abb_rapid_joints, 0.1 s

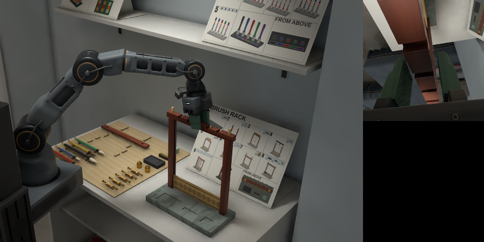R joints 60 35 63 -9 74 -132, 322 -512 342, -6 -20 -98, 96 -28 -1, 35. Torso joints 496. Base. Camera -915 -1003 986, 82 37 -43, 42 -91 2
MoveAbsJ [60.0,35.2,62.7,-9.3,74.1,-132.0], vmax, fine, tool0;
g_MoveTo 34.7;
Set_torso [496.3];
Set_base [0.0,0.0,0.0];

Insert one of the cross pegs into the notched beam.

MoveAbsJ [60.0,35.0,62.2,-9.3,74.7,-132.1], vmax, fine, tool0;
